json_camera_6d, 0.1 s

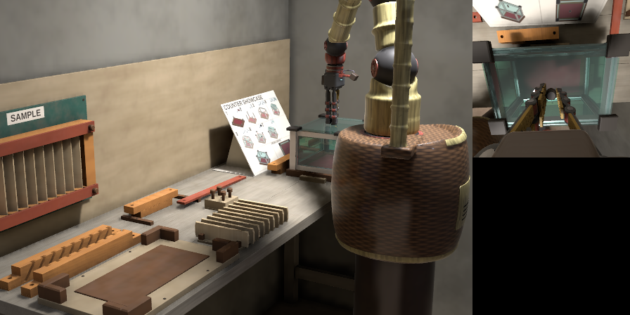R 373 -151 2603, 0 97 24, 51 -21 83, 22. Base. Camera 1556, -1 -97 -25
{"arm": {"position": [0.373, -0.151, 2.603], "rotation": [-0.858, -0.122, 0.498, 0.513, -0.211, 0.832], "gripper": 0.022}, "base": [0.000, 0.000, 0.000]}

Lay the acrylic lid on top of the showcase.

{"arm": {"position": [0.373, -0.150, 2.602], "rotation": [-0.858, -0.121, 0.499, 0.513, -0.211, 0.832], "gripper": 0.000}, "base": [0.000, 0.000, 0.000]}
